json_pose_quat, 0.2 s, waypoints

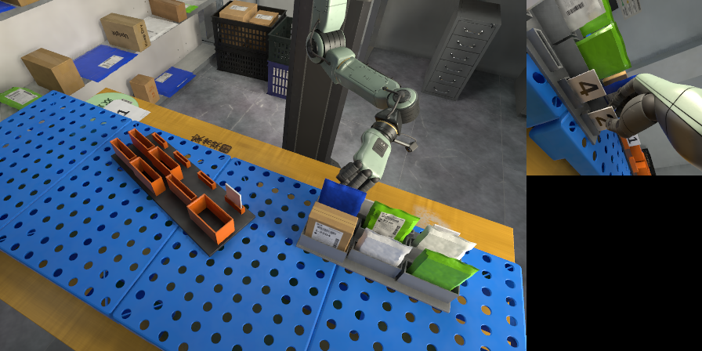R 532 159 158, 29 -52 -80, 95 4 32, 11, tips 20 42 148, 31 72 149, 8 73 149, -13 48 79. Camera 1048 94 774, -62 -18 -76, -29 96 1
{"arm": {"position": [0.532, 0.159, 0.158], "rotation": [0.305, 0.690, 0.652, -0.075], "gripper": 0.011, "thumb": [0.020, 0.042, 0.148], "index": [0.031, 0.072, 0.149], "middle": [0.008, 0.073, 0.149], "ring": [-0.013, 0.048, 0.079]}}

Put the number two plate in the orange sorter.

{"arm": {"position": [0.532, 0.159, 0.151], "rotation": [0.305, 0.690, 0.653, -0.074], "gripper": 0.007, "thumb": [0.020, 0.044, 0.149], "index": [0.031, 0.069, 0.150], "middle": [0.008, 0.069, 0.150], "ring": [-0.013, 0.048, 0.081]}}
